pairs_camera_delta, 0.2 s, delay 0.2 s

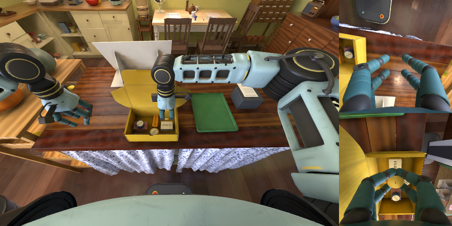R -9 7 499, 2 60 80, 0 80 -60, 0, tips 19 -6 129, 19 8 129, -19 16 131, -19 -16 131. L -332 22 425, -2 59 81, -98 13 -12, 25, tips 19 21 131, 19 -21 131, -19 -21 131, -19 21 131. Base. Head -1 54. Camera 1424, 0 -59 -81

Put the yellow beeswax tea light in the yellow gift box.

R: position x=-1 y=+15 z=+22 rotation rx=+0.1 ry=-0.4 rz=+0.2 thumb thumb_x=-1 thumb_y=+7 thumb_z=-3 index index_x=+0 index_y=-12 index_z=-6 middle middle_x=+0 middle_y=-19 middle_z=-8 ring ring_x=+0 ring_y=+19 ring_z=-8 | L: position x=+1 y=+0 z=+0 grip=+1 thumb thumb_x=+0 thumb_y=+0 thumb_z=+0 index index_x=+0 index_y=+0 index_z=+0 middle middle_x=+0 middle_y=-1 middle_z=+0 ring ring_x=+0 ring_y=+0 ring_z=+0 | base forward=+0 left=+0 turn_left=+0.0 | head pan=+0.1 tilt=+0.0
